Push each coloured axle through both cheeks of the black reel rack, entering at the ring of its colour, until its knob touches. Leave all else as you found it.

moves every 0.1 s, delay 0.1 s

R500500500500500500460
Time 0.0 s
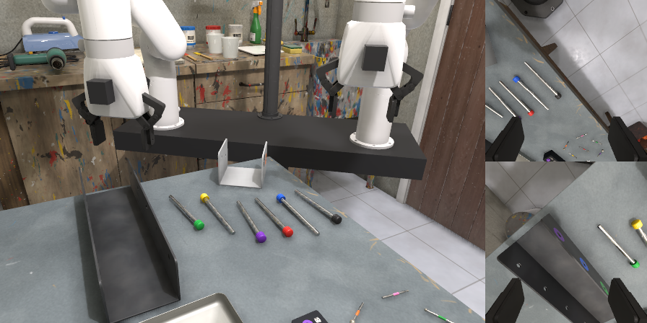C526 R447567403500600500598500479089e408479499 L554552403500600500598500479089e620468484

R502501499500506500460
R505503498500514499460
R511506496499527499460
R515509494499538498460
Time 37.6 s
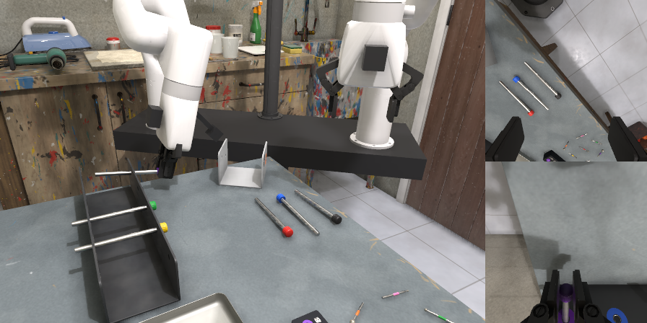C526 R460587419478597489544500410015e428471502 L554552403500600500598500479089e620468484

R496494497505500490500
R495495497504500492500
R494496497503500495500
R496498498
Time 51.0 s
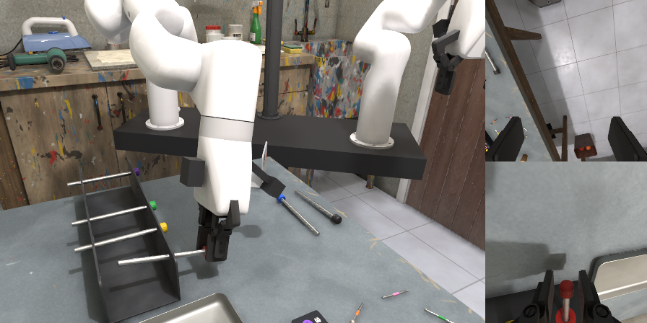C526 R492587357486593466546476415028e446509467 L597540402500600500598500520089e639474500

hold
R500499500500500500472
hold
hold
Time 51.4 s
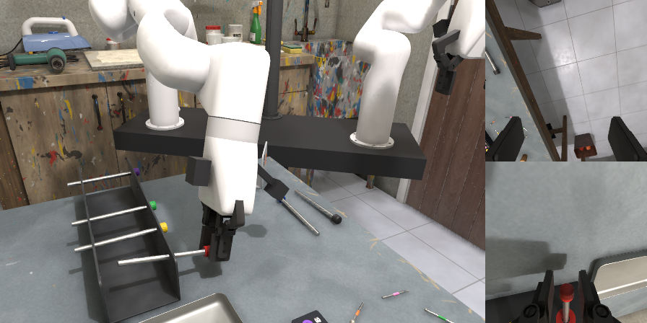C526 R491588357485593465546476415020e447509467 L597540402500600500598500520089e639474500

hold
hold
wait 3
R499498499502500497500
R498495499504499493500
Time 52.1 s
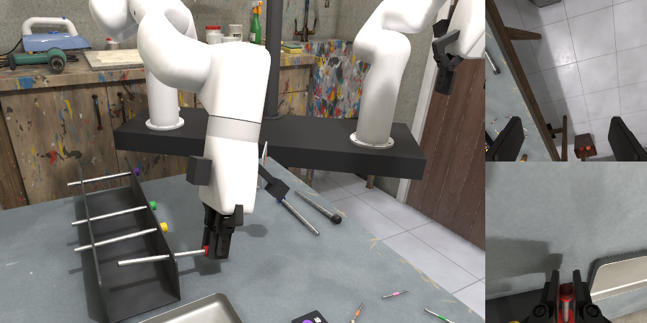C526 R491587357485593466546476415015e446509467 L597540402500600500598500520089e639474500

R496493498505499490500
R496493498505499490500
R495495498504499492500
R495497498503499495500
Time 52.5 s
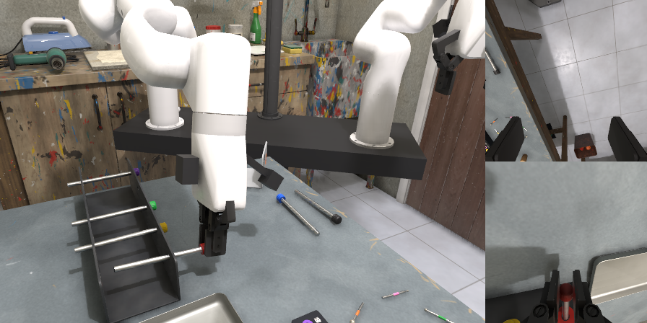C526 R490585356497596472544476414015e442510466 L597540402500600500598500520089e639474500

R495499497
R499500499500500499500
hold
hold
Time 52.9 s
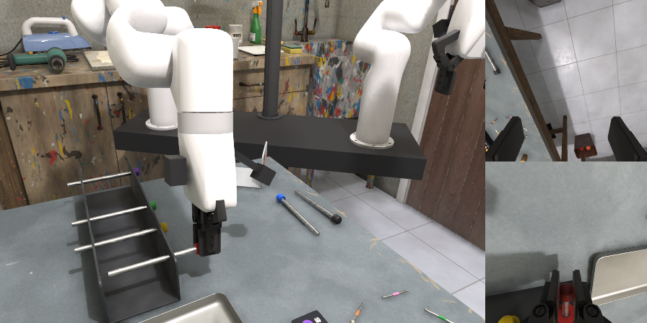C526 R489585356500596473544476413015e440510466 L597540402500600500598500520089e639474500

hold
R497499498
R494500497
R492500496
R493500497
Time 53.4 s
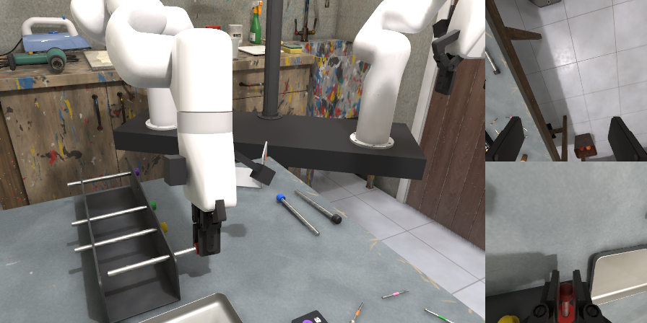C526 R487585355500596473544475413015e440510466 L597540402500600500598500520089e639474500

R496500498
R496500498
R497499498
hold
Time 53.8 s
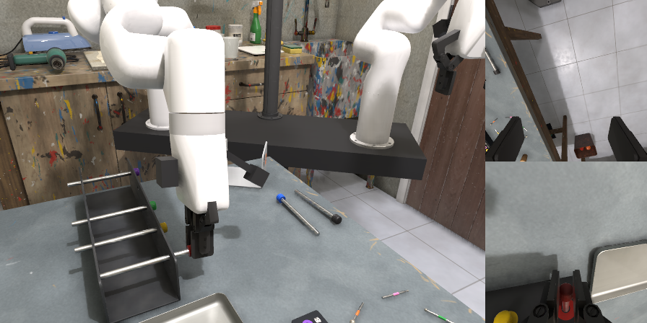C526 R486585354501596473544475413015e439511466 L597540402500600500598500520089e639474500

hold
R501500500
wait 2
R496500498
R492500496
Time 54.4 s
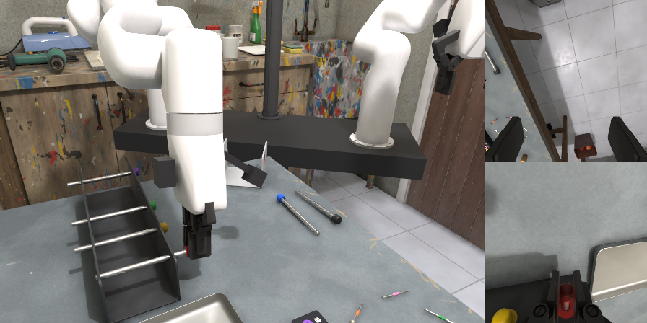C526 R485585354500596473544475413015e439511465 L597540402500600500598500520089e639474500

R488500494
R488500494
R491500495
R493500496
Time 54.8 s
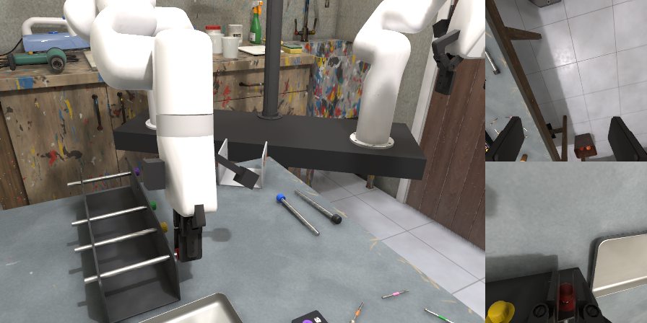C526 R481585352501596473544475413015e438512465 L597540402500600500598500520089e639474500

R496500498500500500500
hold
hold
R498500499500500500513
hold
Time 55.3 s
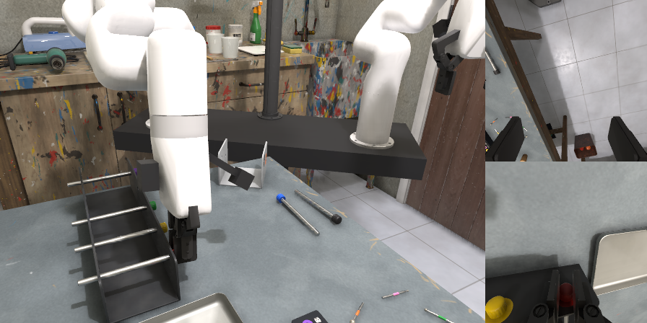C526 R480585352501596473544476413015e438512465 L597540402500600500598500520089e639474500

hold
hold
hold
hold
R506497503
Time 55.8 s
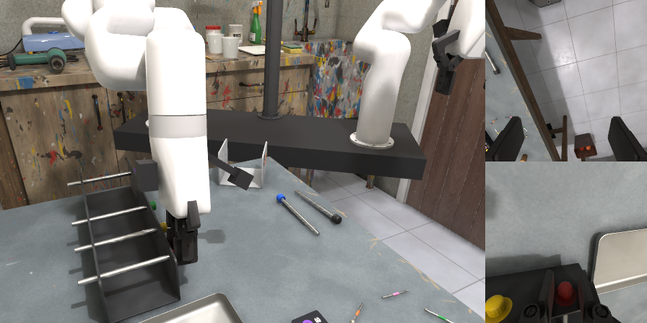C526 R480584351501596473544475413028e438512465 L597540402500600500598500520089e639474500

R513493507501499500500
R525488515502492500500
R532486522504483501503
R534489531506471503500
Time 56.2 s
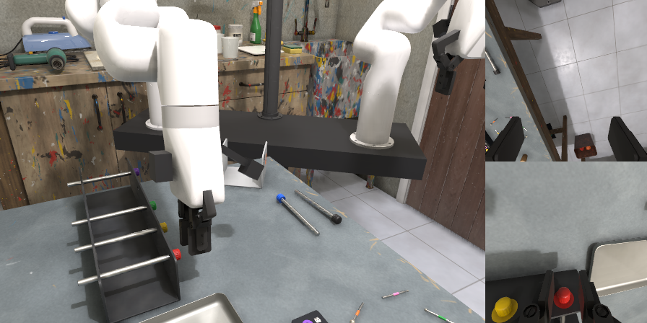C526 R488581356503597476552478418030e439509466 L597540402500600500598500520089e639474500

R536491537508462505500
R537497542509459506500e503495502
R537500542508461506500e506497501
R537504542507463507500e509498502
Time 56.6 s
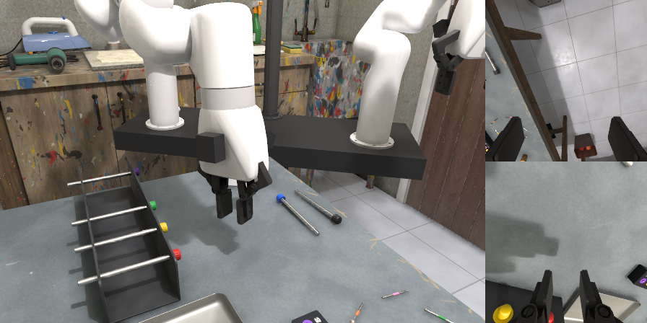C526 R502579372505599488588490453031e440506467 L597540402500600500598500520089e639474500

R536505542506464508500
R539506543505463508500
R536508541504464509500
R531510536503464509500
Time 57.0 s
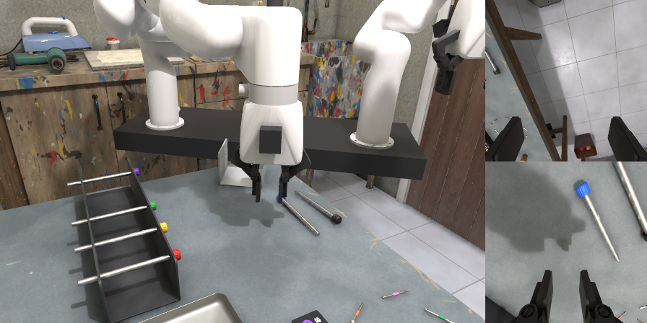C526 R515581386500600495600500495031e444505468 L597540402500600500598500520089e639474500

R528512532502465509500
R520511524501472507500
R512510515500480505500
R507505508500489503500
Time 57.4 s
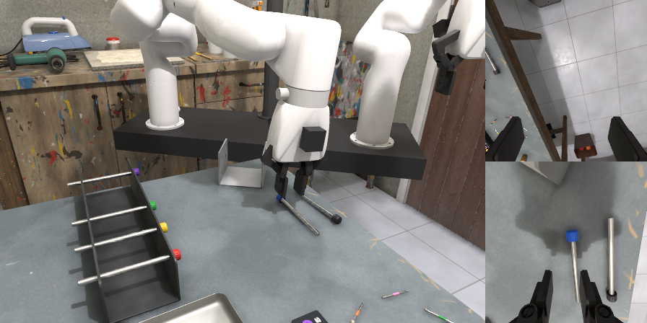C526 R524585397491599496592510537031e451505469 L597540402500600500598500520089e639474500

hold
hold
hold
hold
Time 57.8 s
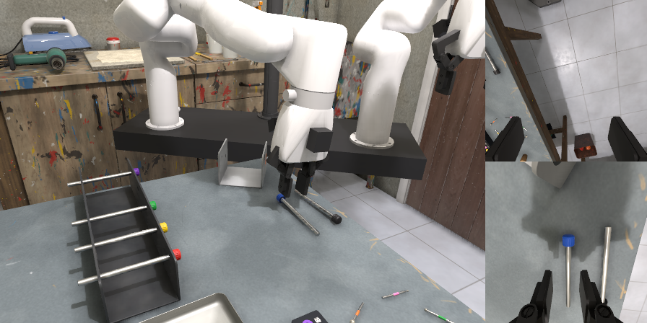C526 R526586399489599495590512543031e452505469 L597540402500600500598500520089e639474500

R500505500
R499512500
R499518500
R500517500
R501513499
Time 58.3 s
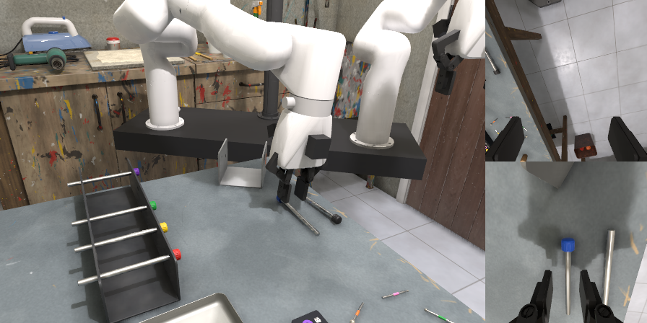C526 R525591398489599495590512542031e452507469 L597540402500600500598500520089e639474500

R500512500
R499509500
hold
hold
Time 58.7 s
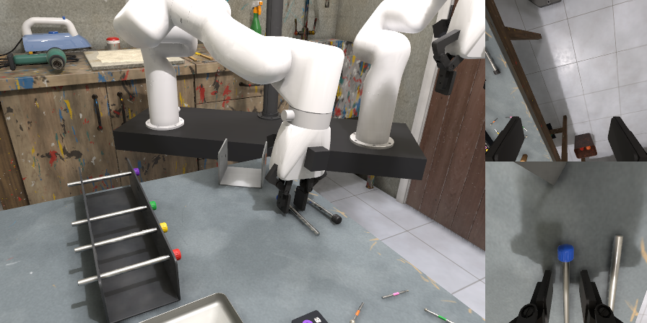C526 R525595399489599495590512543031e452509468 L597540402500600500598500520089e639474500

R500499500500499500469
hold
hold
R500500500
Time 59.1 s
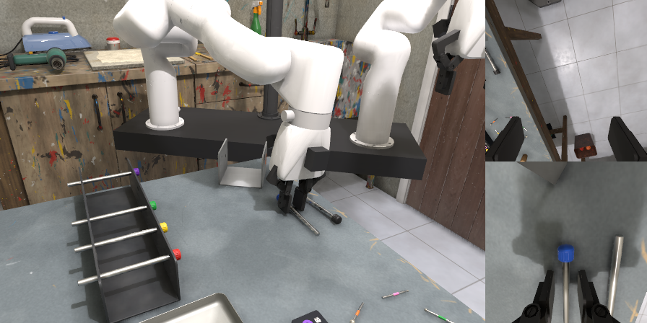C526 R525594398489599495589512543020e452509468 L597540402500600500598500520089e639474500

hold
hold
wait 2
R500491500500501500500
R498482500500503500500
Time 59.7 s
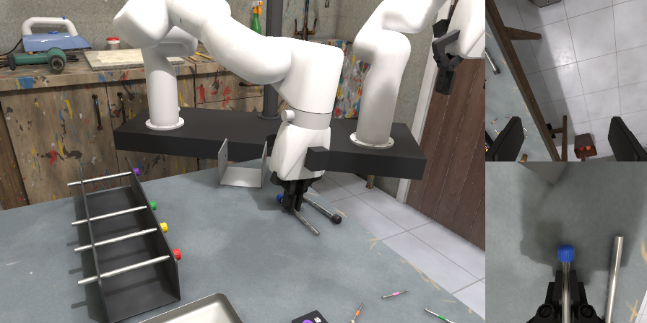C526 R525594399489599495589512543007e452508468 L597540402500600500598500520089e639474500

R491475501499512499500e489487504
R480478504500524498500
R464485508500537497500
R453487511500545496500
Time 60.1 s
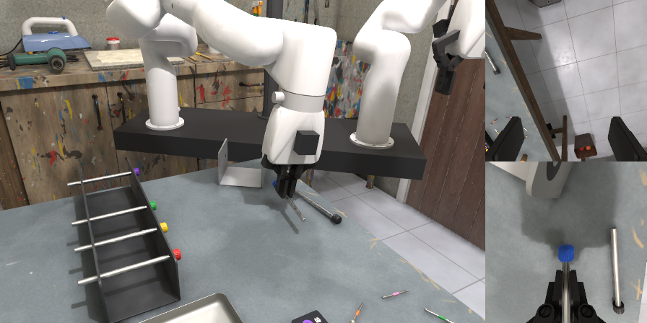C526 R520586400490599496597511523007e449504469 L597540402500600500598500520089e639474500

R445491513499549495500
R441494513499549495500
R440496514499550496500
R442498514498550497500
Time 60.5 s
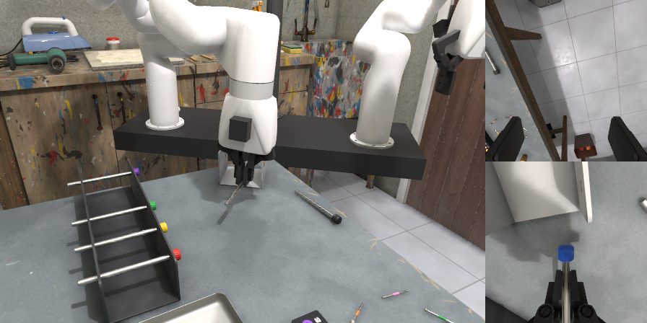C526 R496582405495600499587504452007e431488480 L597540402500600500598500520089e639474500

R448501512498548497500e479475529
R457502508497543498500e485481524
R467503502499529499500
R478501498499515500500
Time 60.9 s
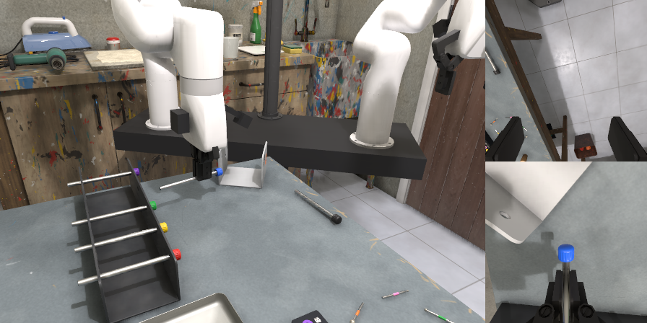C526 R479583408497600498548500412007e424480489 L597540402500600500598500520089e639474500

R487500496
R495500498500501500500
hold
hold
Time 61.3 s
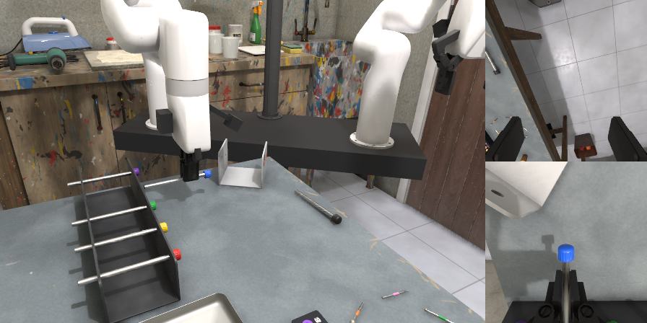C526 R476583407497600498544500410007e423479490 L597540402500600500598500520089e639474500

hold
R497500499
R495500497
R493500496
R494500497
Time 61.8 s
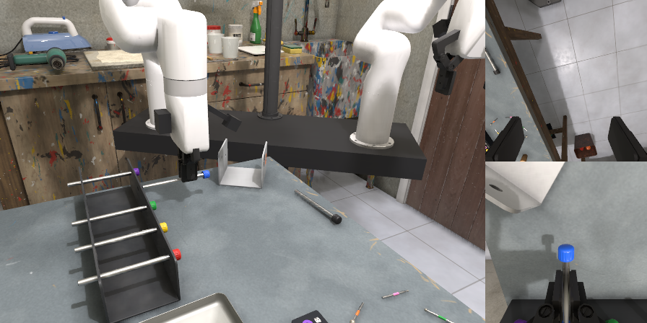C526 R474583406497600498544500410007e423480490 L597540402500600500598500520089e639474500

R495500498
R495500498
R497500498
hold
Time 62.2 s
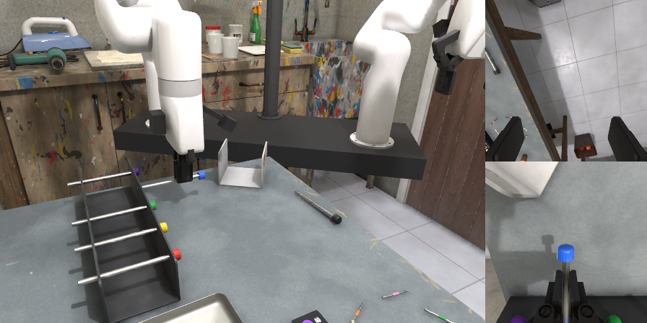C526 R472583406497600498544500410007e422480490 L597540402500600500598500520089e639474500

hold
hold
R494500497
R487500494
R480500490
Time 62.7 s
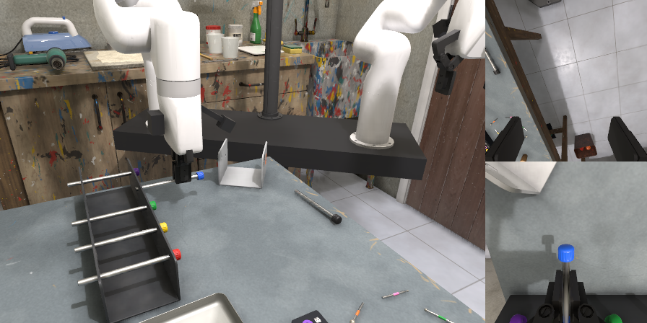C526 R470583405497600498544500410007e422480490 L597540402500600500598500520089e639474500

R479500490
R479500490
R479500490
R481500490
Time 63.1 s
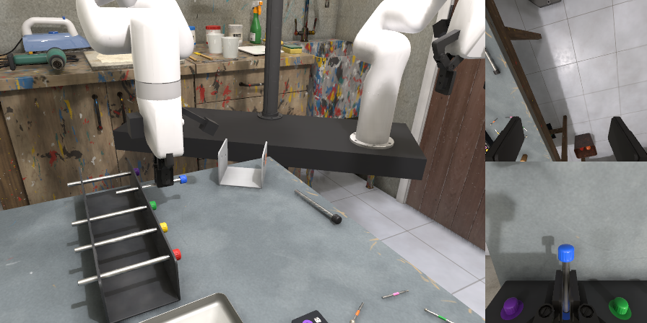C526 R462583401497600498544500410007e419481489 L597540402500600500598500520089e639474500

R483500491
R489500494
hold
hold
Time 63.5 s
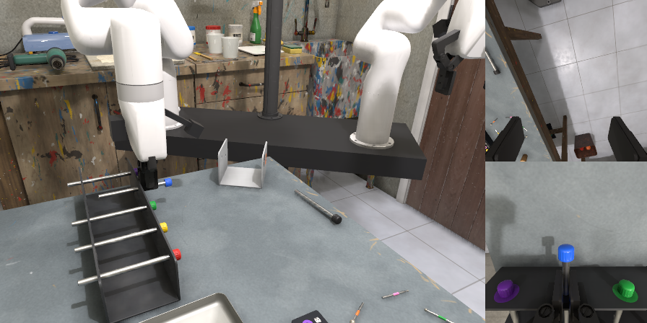C526 R457583398497600499544500410007e418482489 L597540402500600500598500520089e639474500

hold
hold
R501500500500500500521
hold
hold
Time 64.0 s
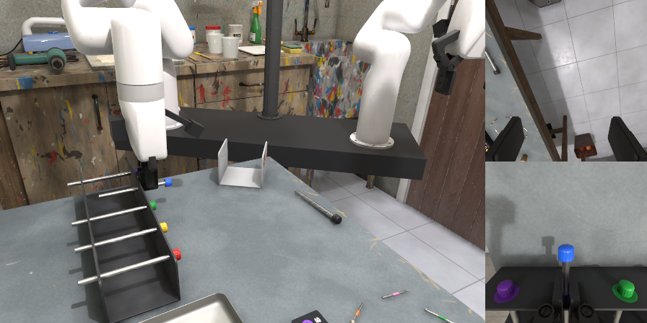C526 R458583398497600498544500410011e418482489 L597540402500600500598500520089e639474500

hold
hold
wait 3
R506503503498500504500
R512506506496500508500
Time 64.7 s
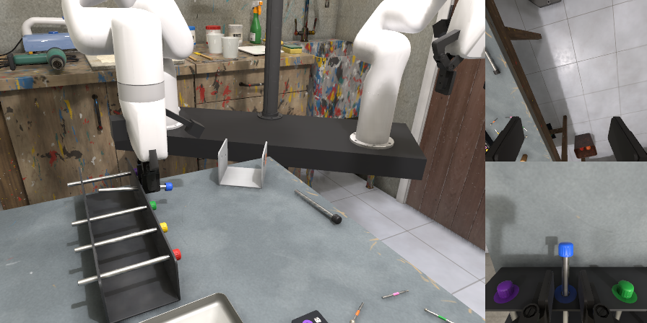C526 R458583398497600498544500410028e419482489 L597540402500600500598500520089e639474500

R521508511495499511500
R520508510494500513500
R519508511494500513500
R518507509494499511500
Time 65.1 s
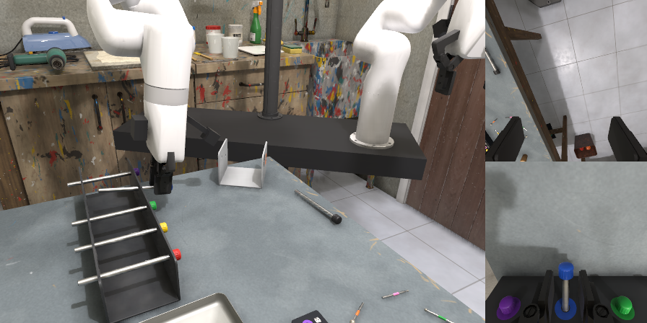C526 R463586401484598493544500410028e425480489 L597540402500600500598500520089e639474500

R510503505496500507500
hold
hold
R500500500500499500472
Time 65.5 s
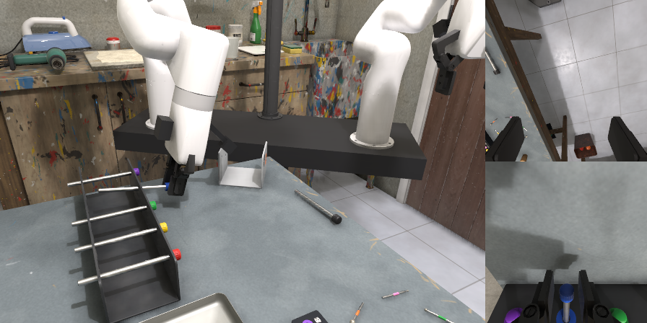C526 R468588404474596487544500410028e430480488 L597540402500600500598500520089e639474500

hold
hold
R500500500
hold
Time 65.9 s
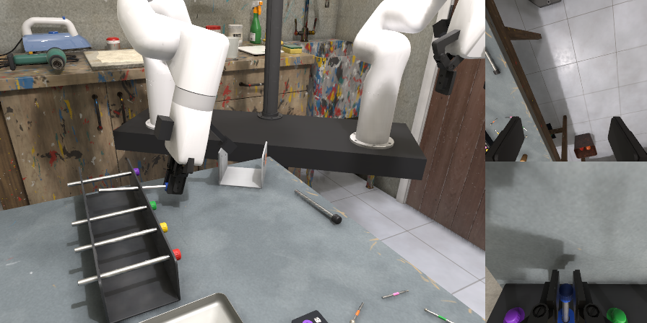C526 R468588404474596487545500410015e430479488 L597540402500600500598500520089e639474500

hold
R499498500502500497500
R498496499504500493500
R496494498505500490500
R496494498504500490500
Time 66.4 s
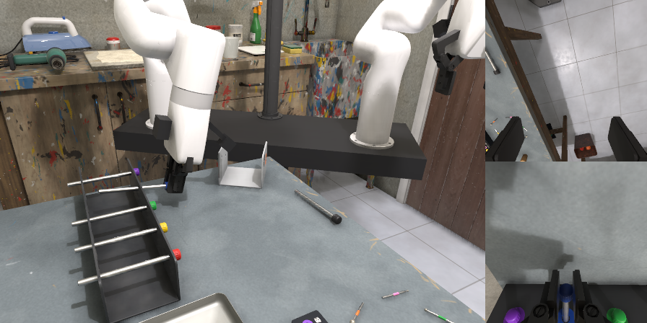C526 R468587403479597490545500411015e427479489 L597540402500600500598500520089e639474500

R495495498504500492500
R494497497503500495500
hold
R498499499500500499500
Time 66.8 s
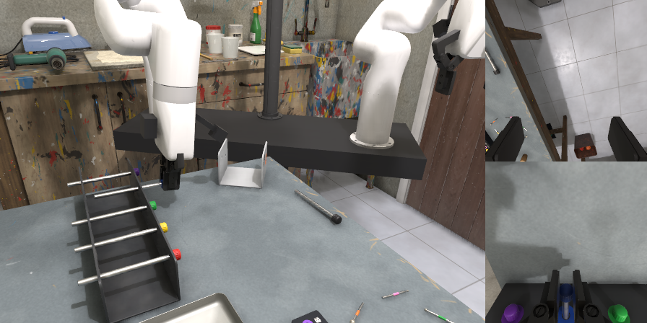C526 R466585403489599495545500411015e424480489 L597540402500600500598500520089e639474500

hold
hold
hold
R498500499
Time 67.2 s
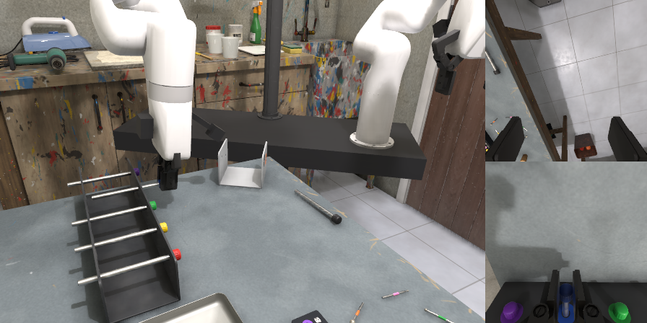C526 R465585402489599494545500411015e424480490 L597540402500600500598500520089e639474500

R495500498
R493500497
R493500497
R495500497
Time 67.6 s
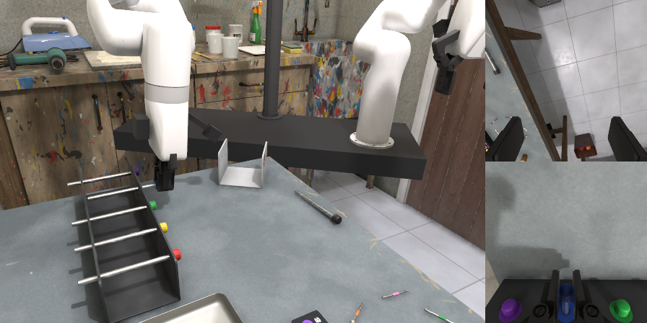C526 R464585402489599494545500411015e423480490 L597540402500600500598500520089e639474500

R495500497
hold
hold
hold
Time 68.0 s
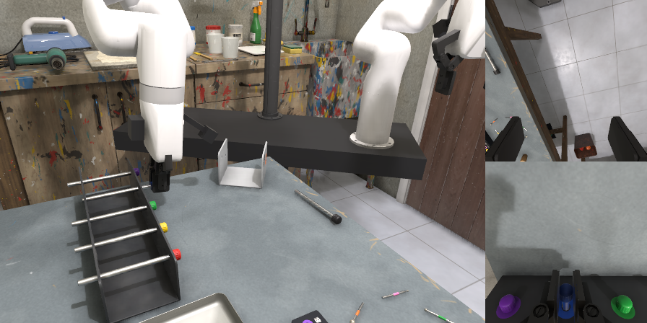C526 R462585401489599494545500411015e423480489 L597540402500600500598500520089e639474500

R496500498
R491500496
R488500494
R489500494
R492500496
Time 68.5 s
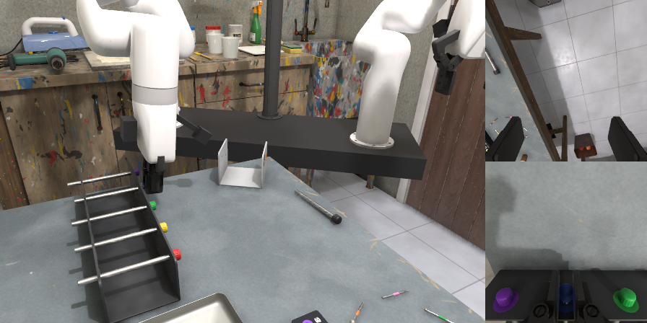C526 R458585399489599494545500411015e421481489 L597540402500600500598500520089e639474500

R493500497
R496500498
hold
R497500499500500500500
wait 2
R497500499500500500513
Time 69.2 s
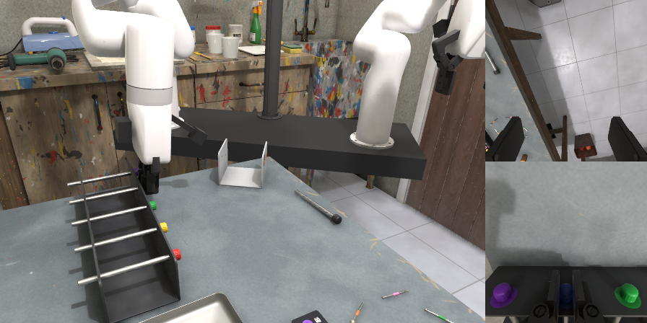C526 R457585398490599495545500411015e421481489 L597540402500600500598500520089e639474500

hold
hold
hold
hold
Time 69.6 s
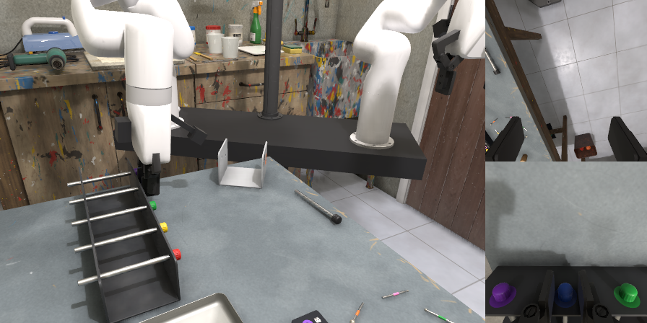C526 R457585398490599495545500411027e421481489 L597540402500600500598500520089e639474500

hold
R504497503
R512491507500500501540
R524480511500500500540
R530469514501500499540
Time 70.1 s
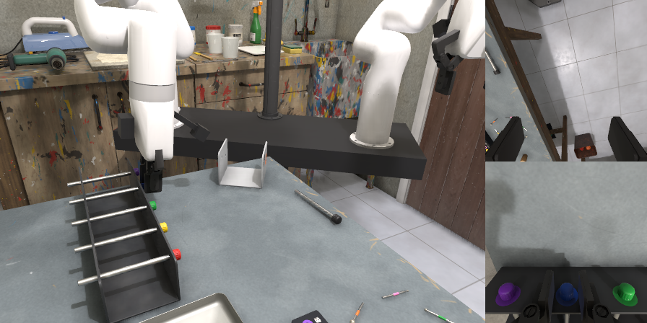C526 R461581400490599495545500411037e423479491 L597540402500600500598500520089e639474500

R527460513501501499540
R523456512501500499534
R517463509501500499500
R511473506e502495508
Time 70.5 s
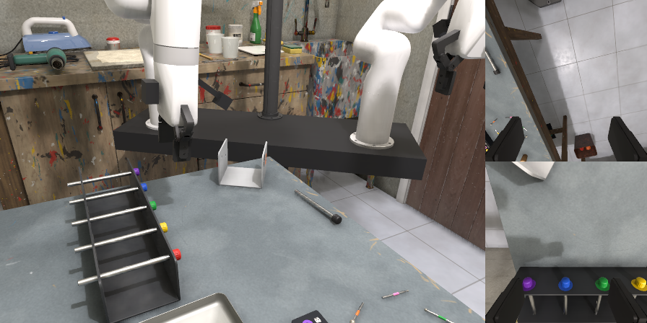C526 R471566405491599495545499411089e427473498 L597540402500600500598500520089e639474500

R505487503501501499500
hold
hold
hold
